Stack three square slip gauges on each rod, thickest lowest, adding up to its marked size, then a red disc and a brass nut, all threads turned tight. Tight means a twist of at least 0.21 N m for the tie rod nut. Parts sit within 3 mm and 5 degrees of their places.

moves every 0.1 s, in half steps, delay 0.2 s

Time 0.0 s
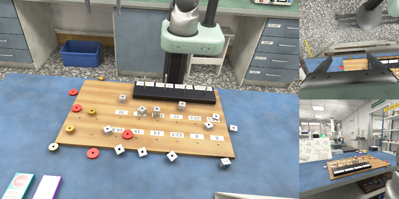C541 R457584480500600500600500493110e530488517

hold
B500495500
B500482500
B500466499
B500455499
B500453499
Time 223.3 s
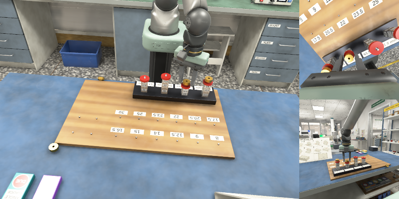C541 R539623418500600500409500541035e519502480

hold
hold
R500500500500504500465
R500500500500512500500
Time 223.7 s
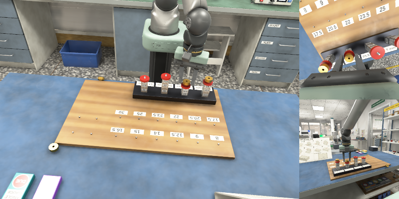C541 R539623418500600500405500531035e517502480

R500500500500532500500
R500500500500556500500
R500500500500582500500
R500500500500600500500
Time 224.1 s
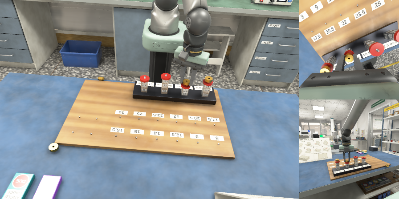C541 R539623418500600500412500547025e518502480

R500500500500606500500
R500500500500608500500
R500500500500608500500e537498504
R500500500500608500500
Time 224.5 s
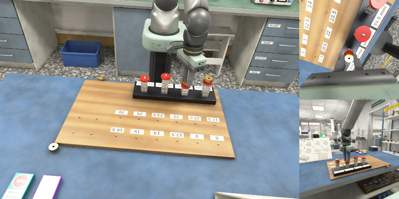C541 R539623418500600500468500595025e524501481

R500500500500608500500
R500500500500608500500
R500500500500608500500
R500500500500608500500
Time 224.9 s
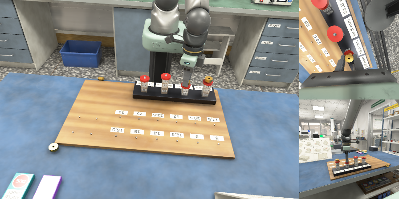C541 R539623418500600500549500587025e531501482

R500500500500608500500
R500500500500608500500
R500500500500608500500
R500500500500608500500e538506503
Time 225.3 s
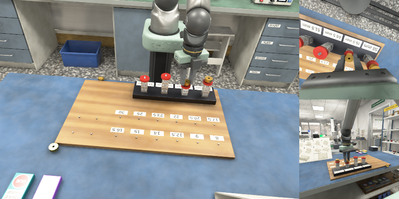C541 R539623418500600500597500523025e537501483

R500500500500608500500
R500500500500608500500
R500500500500608500500
R500500500500608500500
